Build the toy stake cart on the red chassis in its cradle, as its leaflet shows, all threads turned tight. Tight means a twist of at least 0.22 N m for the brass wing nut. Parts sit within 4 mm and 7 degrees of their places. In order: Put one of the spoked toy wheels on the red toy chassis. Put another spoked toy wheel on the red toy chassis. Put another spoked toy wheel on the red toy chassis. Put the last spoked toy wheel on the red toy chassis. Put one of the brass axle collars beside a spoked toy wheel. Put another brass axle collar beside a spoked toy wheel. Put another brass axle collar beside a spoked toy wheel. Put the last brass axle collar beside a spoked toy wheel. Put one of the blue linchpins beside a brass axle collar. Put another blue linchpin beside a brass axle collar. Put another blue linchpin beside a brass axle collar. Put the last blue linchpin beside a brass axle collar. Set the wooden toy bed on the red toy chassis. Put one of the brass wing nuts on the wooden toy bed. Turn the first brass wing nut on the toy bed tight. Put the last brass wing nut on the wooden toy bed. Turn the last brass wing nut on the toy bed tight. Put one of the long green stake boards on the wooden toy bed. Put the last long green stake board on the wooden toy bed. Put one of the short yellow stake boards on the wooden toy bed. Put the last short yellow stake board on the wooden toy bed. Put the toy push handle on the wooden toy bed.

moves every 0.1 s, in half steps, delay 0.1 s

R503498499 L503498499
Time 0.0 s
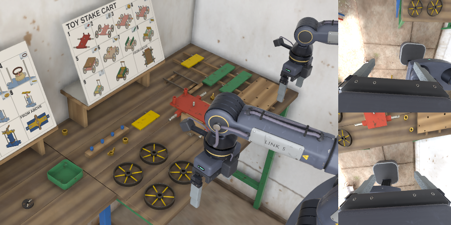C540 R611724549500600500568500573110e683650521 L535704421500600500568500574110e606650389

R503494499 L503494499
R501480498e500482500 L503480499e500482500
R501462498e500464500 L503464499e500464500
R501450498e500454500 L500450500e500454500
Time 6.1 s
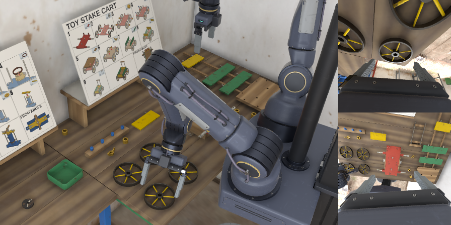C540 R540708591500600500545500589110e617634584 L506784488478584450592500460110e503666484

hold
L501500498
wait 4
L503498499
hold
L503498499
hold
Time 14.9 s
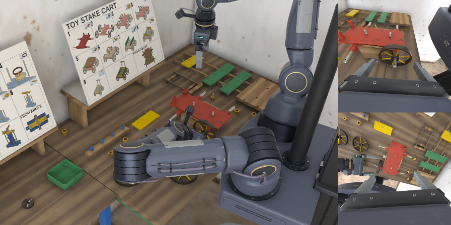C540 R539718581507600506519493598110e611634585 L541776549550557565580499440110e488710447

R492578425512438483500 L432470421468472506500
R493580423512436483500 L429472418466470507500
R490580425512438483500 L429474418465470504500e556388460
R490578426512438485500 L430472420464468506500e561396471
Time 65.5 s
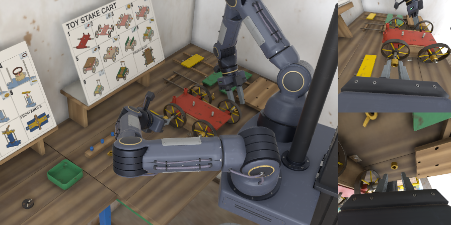C540 R584783603532584457581500559037e567661599 L510775566553554565578500437020e486714455

hold
hold
L503498499
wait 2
L504508501
L506516502
L511522506
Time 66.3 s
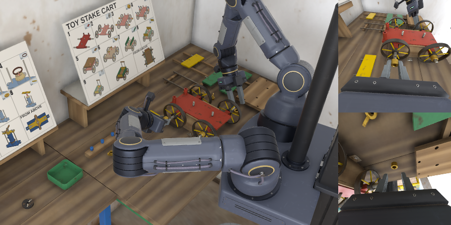C540 R584783603532584457580500559037e567661599 L510777566553554565578500437020e486714456

L512520508
L513514511
L512504513
L516498516
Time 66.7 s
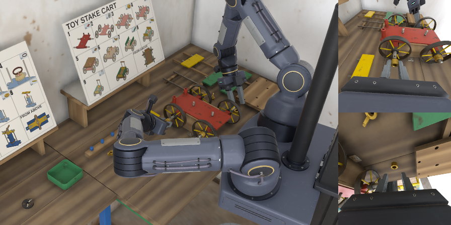C540 R584783603532584457580500559037e567661599 L513780569553554565578500437020e486717458

L520498522
L522500522
L519500519
L513498511
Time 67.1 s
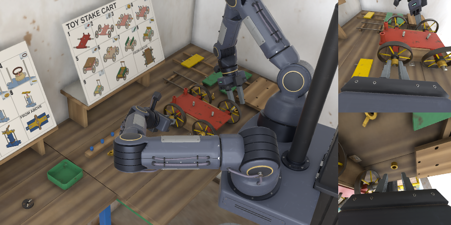C540 R584783603532584457580500559037e567661599 L516780573552554565578500438020e486717462

L509498505
L506498502
hold
hold
R503508499 L506498502500500500514
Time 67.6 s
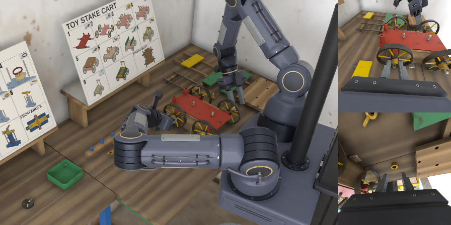C540 R584783603532584457580500559037e567661599 L517780574552555565578500438020e486717464

R503518499
R503526499
R503532499
R503530499
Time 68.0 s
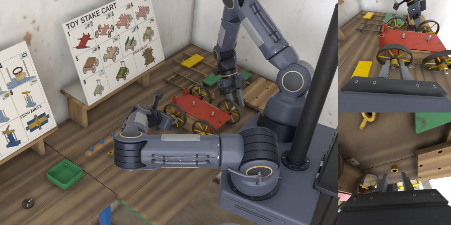C540 R584787603532584457580500559037e566664601 L518780575552555565578500438033e486716464

R501522498 L501500498
R501514498500500500500
R501508498500500500463
hold
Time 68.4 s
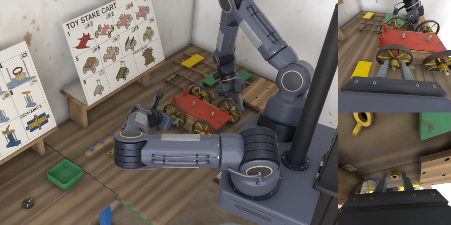C540 R584792603532584456580500559037e564668603 L518780575552555565578500438034e486717465

hold
L501498498
hold
hold
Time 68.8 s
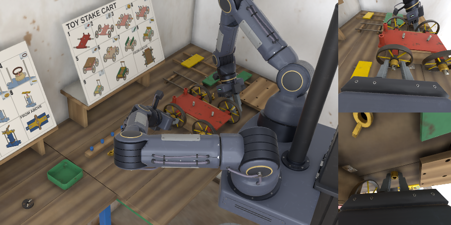C540 R584792603532584456580500559020e564668603 L518780575552555565578500438034e486717464

R503496499
R503486499
R501474498499500502500e504482489 L501498498
R501464498499492510500 L493490489
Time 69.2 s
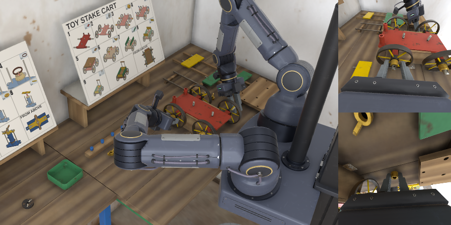C540 R584790603532584456580500559020e564668603 L518780575552555565578500438034e486717464

R500460500501484522500 L484484480499500502495
R500470500502472537500 L463478466492494504500
R498486499501464545500 L441480458482488504500
R496494499501460551500 L416492456468476508500e505418493
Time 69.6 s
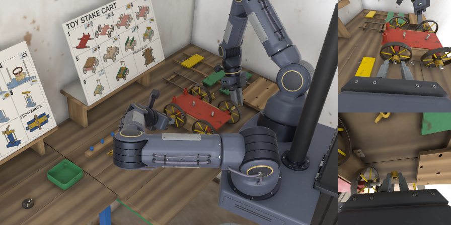C540 R584784603522589461569514571020e572658602 L512777570550558565580499440034e486713461

R496494499500458553500 L396504457453466513500e512394521
R496492499500458553500 L389510459448462516500
R497492497502458554500 L387508458445462517500
R495490496502458554500 L389508455445460517500
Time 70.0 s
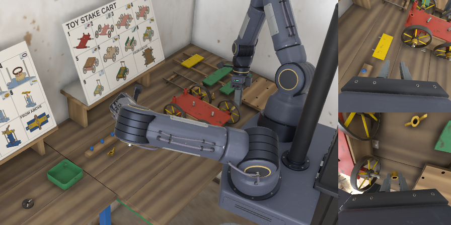C540 R583783603498593464536534587020e591652608 L490778561530580551592490462029e488693464

R496488494502456556500 L387506454445460517500
R498488495500456555500 L388508452445460517500
R498488495502458554500 L395506455448464516500
R498488495502458554500 L416504462457470513500
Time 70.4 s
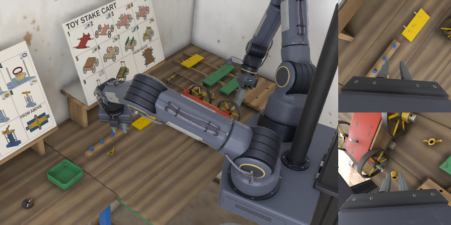C540 R582781602474588460493539592020e612653614 L467780552509597522600492494029e494680479

R499486491500458553500 L437502469466476511500
R499486491500458555500 L459502479478484509500
R499486491502458556500e549540524 L477500488488492504500
R501486490502458554500 L492502493493496502500
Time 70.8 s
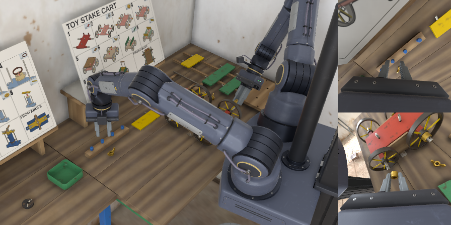C540 R581778601455574450452527584020e627659618 L455780546500600502599500510029e496682491

R501486490502460549500 L498500495
R503488492501468540500
R503490492501476532500
R502494494501484522500
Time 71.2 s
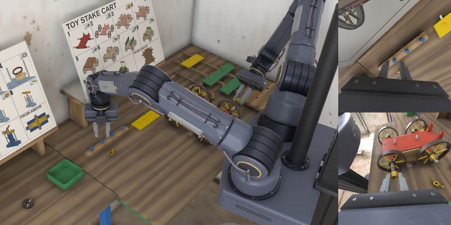C540 R581776599448559438427506568020e634667622 L454780546500600499599500511029e496683492

R499496496500490513500
R501496498
R501498496499498502500
R501498496
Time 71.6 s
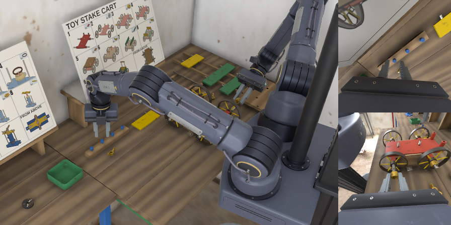C540 R581775599447554435422500563020e636670624 L454780546500600499599500511029e496683492

hold
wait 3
L499500496
hold
hold
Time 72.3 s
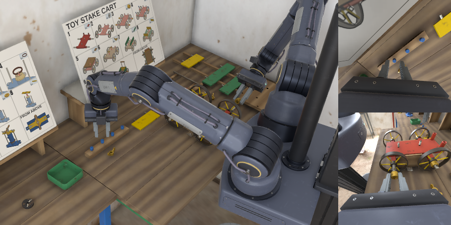C540 R581775599447554434422500563020e636670624 L454780546500600499599500511029e496683492

hold
R501508496
R500516494
R497520490
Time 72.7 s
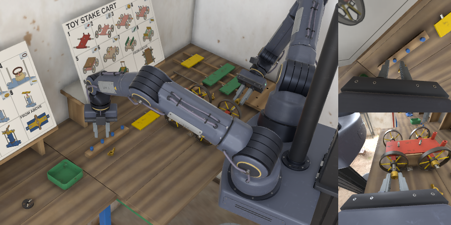C540 R581777599447554434422500563020e636671624 L454780546500600500599500511029e496683492

R494520487
R491514484
R490504481
R485500478
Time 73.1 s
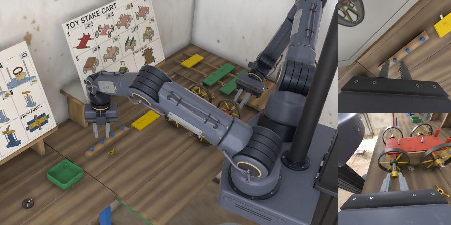C540 R580780596447554434422500563020e636675626 L454780546500600499599500511029e496683492

R481498474
R481498474
R485498478
R491498484
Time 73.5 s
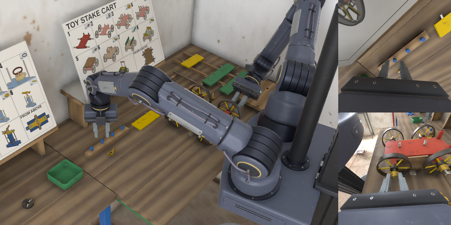C540 R576780592447554434422500563020e635675627 L454780546500600499599500511029e496683492

R495498490
R498498495
hold
R499500496
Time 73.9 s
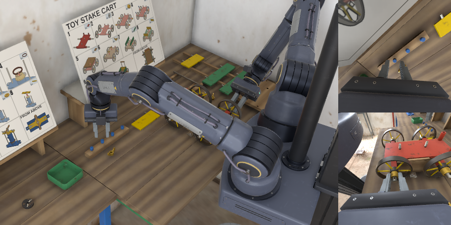C540 R575780590447554434422500563020e635676627 L454780546500600499599500511029e496683492

hold
hold
R501498496500500500513
hold
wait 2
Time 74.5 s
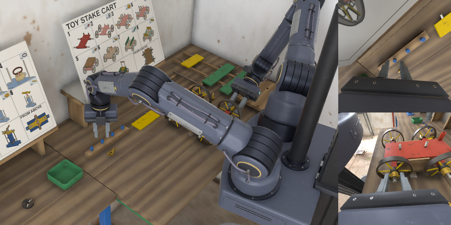C540 R575780590447554434422500563033e635676627 L454780546500600499599500511029e496683492

R502498501
R508492507 L501506498
R516484516 L501514496
R520478522 L501522496
